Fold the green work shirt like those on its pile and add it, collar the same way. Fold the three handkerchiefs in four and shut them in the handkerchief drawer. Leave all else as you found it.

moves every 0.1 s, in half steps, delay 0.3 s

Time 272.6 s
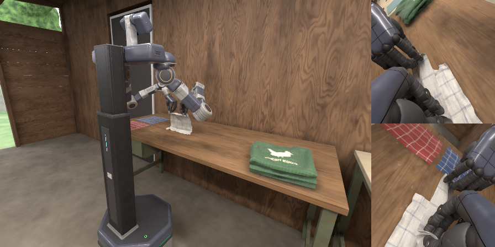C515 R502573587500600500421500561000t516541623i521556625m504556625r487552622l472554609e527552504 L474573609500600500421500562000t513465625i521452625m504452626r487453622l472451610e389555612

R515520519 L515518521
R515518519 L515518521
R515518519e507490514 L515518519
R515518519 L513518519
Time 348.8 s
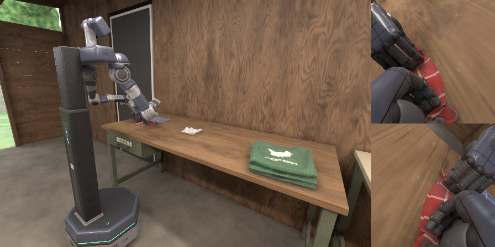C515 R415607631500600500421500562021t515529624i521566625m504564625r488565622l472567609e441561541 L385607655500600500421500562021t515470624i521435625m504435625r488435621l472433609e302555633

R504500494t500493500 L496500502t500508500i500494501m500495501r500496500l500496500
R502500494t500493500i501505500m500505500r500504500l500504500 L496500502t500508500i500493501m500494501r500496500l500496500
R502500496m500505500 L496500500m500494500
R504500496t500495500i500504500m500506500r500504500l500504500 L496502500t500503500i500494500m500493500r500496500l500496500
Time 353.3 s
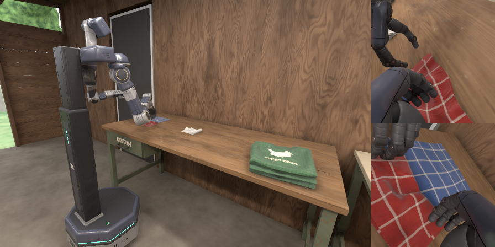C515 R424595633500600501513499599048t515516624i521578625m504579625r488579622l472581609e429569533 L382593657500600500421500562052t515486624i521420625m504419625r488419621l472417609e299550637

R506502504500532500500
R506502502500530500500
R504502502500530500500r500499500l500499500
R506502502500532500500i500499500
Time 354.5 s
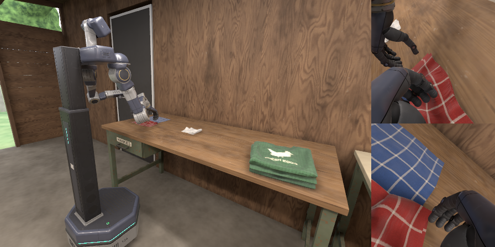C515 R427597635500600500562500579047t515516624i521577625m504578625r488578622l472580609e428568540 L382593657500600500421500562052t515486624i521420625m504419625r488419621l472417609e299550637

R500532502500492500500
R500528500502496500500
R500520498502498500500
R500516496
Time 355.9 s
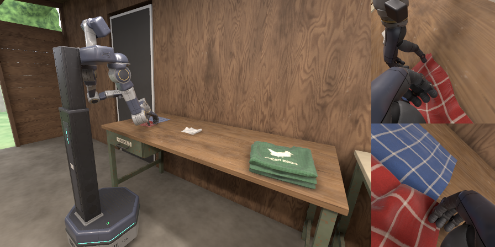C515 R426607636500600501556499583046t515516624i521577625m504577625r488575622l472577609e426570537 L382593657500600500421500562052t515486624i521420625m504419625r488419621l472417609e299550637

Rl500498500
Rt500504500i500497500m500498500r500498500l501497500
Rt500504500i500497500m500498500r500498500
Rt500504499i500497500m500498500r500498500l500498500
Rt500504499i500497500m500497500r500498500l500498500
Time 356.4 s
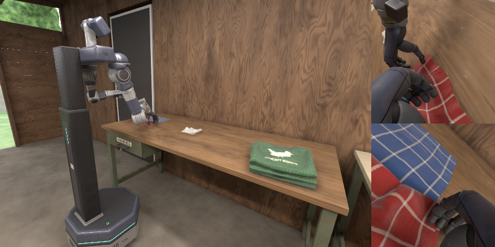C515 R426607636500600501556500583038t515521624i521573625m504575625r488570622l473572609e426570537 L382593657500600500421500562052t515486624i521420625m504419625r488419621l472417609e299550637

Rt500504500i500497500r500498500l500498500
Rm500498500l500498500
Rt500503500i500497500m500498500r500498500l500498500
Ri500497500m500498500r500498500l500498500
Rt500503500i500497500m500498500r500498500l500498500
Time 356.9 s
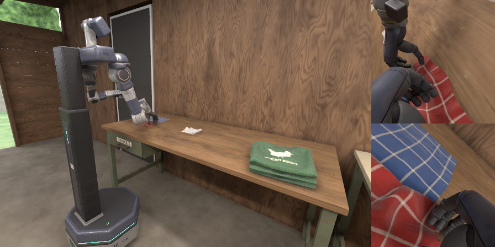C515 R426607637500600501556499583031t515525624i521571625m504572625r488568622l472570609e426570537 L382593657500600500421500562052t515486624i521420625m504419625r488419621l472417609e299550637

Rt500503500i500497500m500498500r500498500l500498500
Rt500503500m500498500r500498500l500498500
Rt500503499i500497499m500498500r500498500l500498500
Rt500503499i500497499m500498500r500498500l500498500
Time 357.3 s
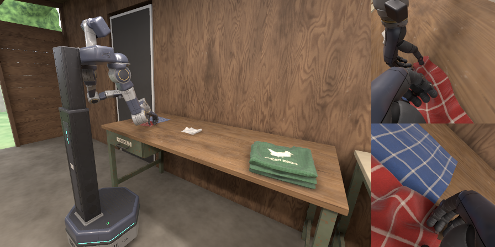C515 R426607637500600501556499583027t515527624i521569625m504569625r488566622l472568609e426570537 L382593657500600500421500562052t515486624i521420625m504419625r488419621l472417609e299550637

Ri500497500r500498500l500498500
R500504496
hold
Rt500501500i500498500m500499500
R500504496498500500500r500499500l500499500
Rt500504500i500497500m500498500
Rt500505499i500497499
Ri500497499m500498500r500499500l500499500
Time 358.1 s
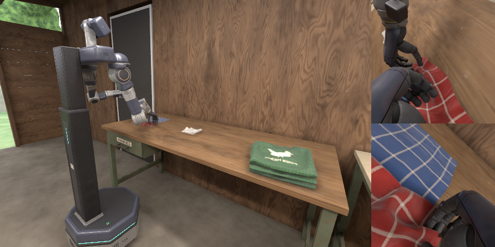C515 R427608637500600501556499583019t515531623i521565625m504566625r488562622l472564609e426570537 L382593657500600500421500562052t515486624i521420625m504419625r488419621l472417609e299550637

Rt500503499i500497499r500498500l500498500
Rm500498500
hold
Ri500498500
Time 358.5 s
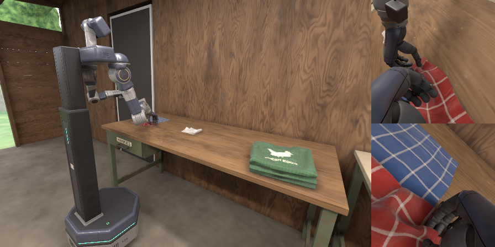C515 R427608637500600501556499583011t515536622i521562624m504563624r488560622l472562609e426570537 L382593657500600500421500562052t515486624i521420625m504419625r488419621l472417609e299550637

Rt500502500
hold
Rr500499500l500499500
Ri500498500m500499500
Rt501502500r500499500l500499500
R498502496r500499500
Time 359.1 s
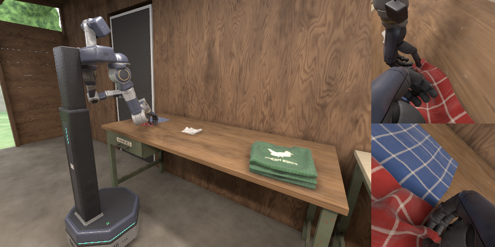C515 R427608637500600501556499583009t515537623i521561625m504561624r488558622l472560609e426570537 L382593657500600500421500562052t515486624i521420625m504419625r488419621l472417609e299550637

Ri500497500m500499500r500499500l501499500
Rt500503499r500499500l501498500
Rm500499500r500499500
Ri500497499m500499500r500498500
hold
Rt501502500
hold
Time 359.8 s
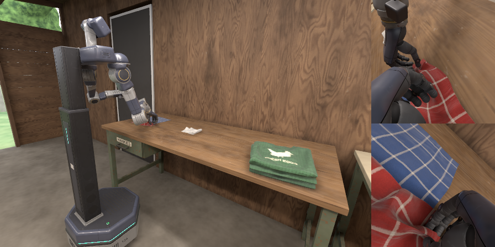C515 R426608637500600501556499583005t515539622i521558624m505560624r488556622l473558609e426570537 L382593657500600500421500562052t515486624i521420625m504419625r488419621l472417609e299550637

Rm500499500l500499500
Rt501502499
R500502496
Ri500498500
Rt501502500
hold
Rr500499500
Rt501505499i499497499m500499500l500499500
Rt501506498i499496499m500498500
R500500496r500499500
R500498496t501506498i500496499l500499500
R500496496m500498500
R500494498r500499500
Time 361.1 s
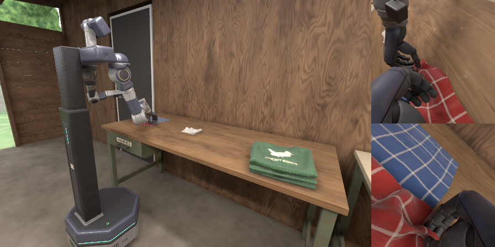C515 R426608636500600501556499583002t515540622i521557625m505558624r488555622l473557609e426570537 L382593657500600500421500562052t515486624i521420625m504419625r488419621l472417609e299550637

R500490498i500496499l500499500
R500484498m500498499
R500480498t501506498
R500478498r500499500
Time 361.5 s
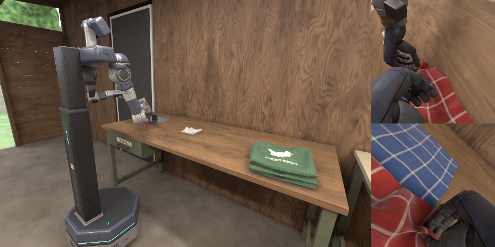C515 R426607636500600500556500583001t515541622i521556625m505557625r488554622l473556609e426570537 L382593657500600500421500562052t515486624i521420625m504419625r488419621l472417609e299550637

R498476496
R498472496e512494508
R498470496e514492511
R498466496
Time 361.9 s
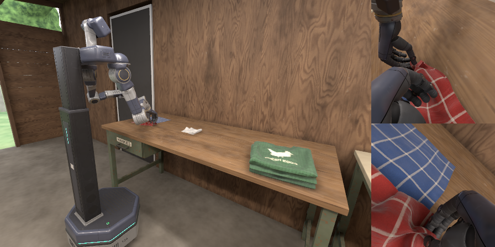C515 R426602636500600500556500583001t515541622i521556625m505557624r488553622l473555609e427569538 L382593657500600500421500562052t515486624i521420625m504419625r488419621l472417609e299550637

R496464494
R496460494
R496458492
R498456490
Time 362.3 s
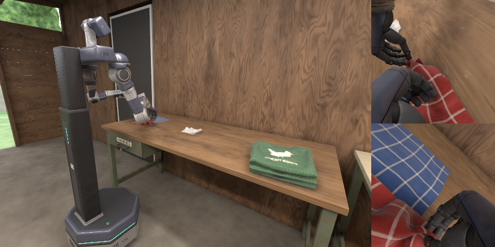C515 R426595636500600500556500583001t515541622i521556625m505557624r488552622l473555609e429568540 L382593657500600500421500562052t515486624i521420625m504419625r488419621l472417609e299550637

R498456488
R499456486
R499456484
R501456482
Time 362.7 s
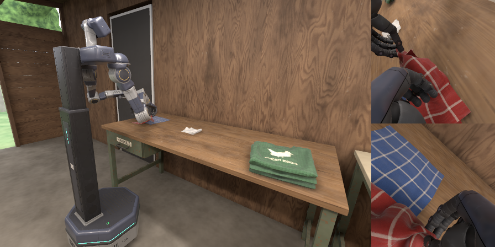C515 R425585634500600500556500583001t515541622i521556625m505557624r488552622l473555609e430567543 L382593657500600500421500562052t515486624i521420625m504419625r488419621l472417609e299550637

R503456482
R503458480
R503462478e516490509
R503476486
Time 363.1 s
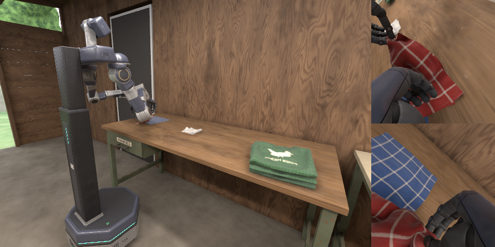C515 R425576631500600500556499583001t515541622i521556625m505557624r488552622l473555609e432565545 L382593657500600500421500562052t515486624i521420625m504419625r488419621l472417609e299550637

hold
hold
hold
hold
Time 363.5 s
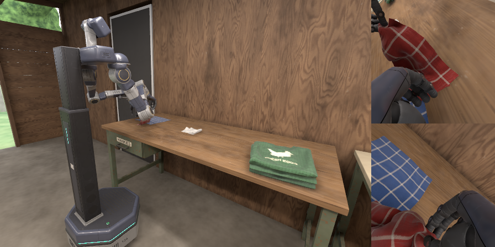C515 R426571628500600500556500583001t515541622i521556625m505557624r488552622l473555609e434564546 L382593657500600500421500562052t515486624i521420625m504419625r488419621l472417609e299550637

R500498496
R502496496
R506484488
R509470480
R511462476
R513462476
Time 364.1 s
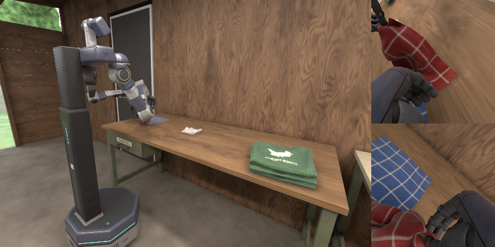C515 R427568627500600500556500583001t515541622i521556625m505557624r488552622l473555609e434564546 L382593657500600500421500562052t515486624i521420625m504419625r488419621l472417609e299550637

R515466475500502500500
R517466473
R517466469
R519466467
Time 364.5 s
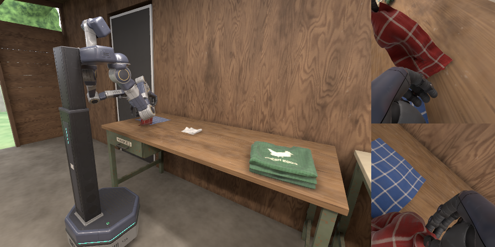C515 R429562623500600500557500582001t515541622i521556625m505557624r488552622l473555609e436562547 L382593657500600500421500562052t515486624i521420625m504419625r488419621l472417609e299550637

R523468463500502500500
R528470459
R530472455500502500500
R532474453e537484477
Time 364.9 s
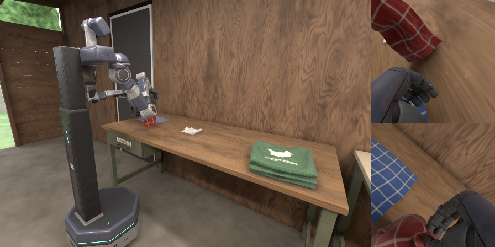C515 R434553615500600501558499582001t515541622i521556625m505557624r488552622l473555609e439561546 L382593657500600500421500562052t515486624i521420625m504419625r488419621l472417609e299550637

R534476451500502500500e566468460
R536478447498504500500e570462451
R538480445e554470448
R538482447e536480447
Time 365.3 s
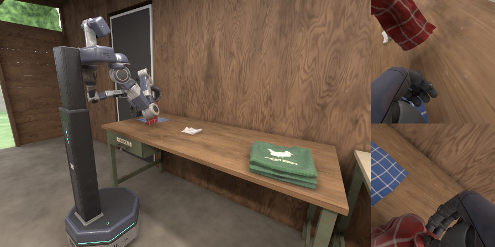C515 R440549606500600501559499581001t515541622i521556625m505557624r488552622l473555609e447558540 L382593657500600500421500562052t515486624i521420625m504419625r488419621l472417609e299550637

R538484449500502500500e522490451
R540488451e520490447
R542490454e524482437
R542492456500502500500e523476431
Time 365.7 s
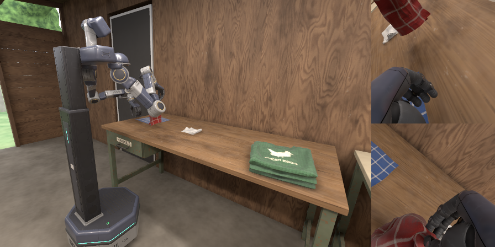C515 R449545595500600500560499580001t515541622i521556625m505557624r488552622l473555609e456553529 L382593657500600500421500562052t515486624i521420625m504419625r488419621l472417609e299550637

R540494457e519474427
R540496457e513474424
R542496460e505478428
R541498462500502500500e496480436
